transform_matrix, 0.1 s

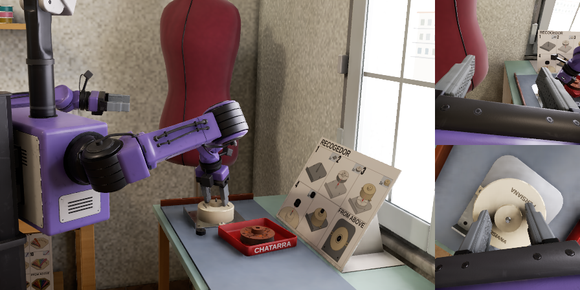R 581 -82 770, 31 10 -95, 30 -95 0, 52. L 499 281 1044, 81 -59 -7, -59 -80 -12, 94. Base. Camera -565 -1204 1313, 70 68 -22, 70 -71 2
right matrix: 0.902 0.304 0.307 0.581 0.287 -0.953 0.101 -0.082 0.323 -0.003 -0.946 0.770; gripper: 0.052
left matrix: -0.014 -0.591 0.807 0.499 -0.137 -0.798 -0.587 0.281 0.991 -0.118 -0.070 1.044; gripper: 0.094
base: 0.000 0.000 0.000

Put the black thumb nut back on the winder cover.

right matrix: 0.903 0.302 0.307 0.581 0.286 -0.953 0.099 -0.082 0.322 -0.001 -0.947 0.781; gripper: 0.054
left matrix: -0.014 -0.591 0.807 0.499 -0.137 -0.798 -0.587 0.281 0.990 -0.119 -0.070 1.044
